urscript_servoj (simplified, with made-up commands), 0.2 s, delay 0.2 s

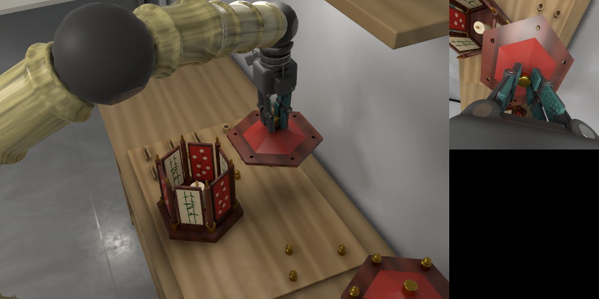R joints 129 31 35 83 -50 -67 -49, 857 -288 297, 0 0 -100, 97 -23 0, 21. Torso joints 641. Base. Camera 274 -974 974, 41 64 -65, 81 -58 -5
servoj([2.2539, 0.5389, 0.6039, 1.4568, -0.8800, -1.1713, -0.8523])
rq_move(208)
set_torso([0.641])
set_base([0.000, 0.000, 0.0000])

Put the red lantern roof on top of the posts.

servoj([2.3651, 0.5527, 0.5903, 1.6856, -0.8957, -1.1222, -0.6936])
rq_move(255)
set_torso([0.642])
set_base([0.000, 0.000, -0.0002])
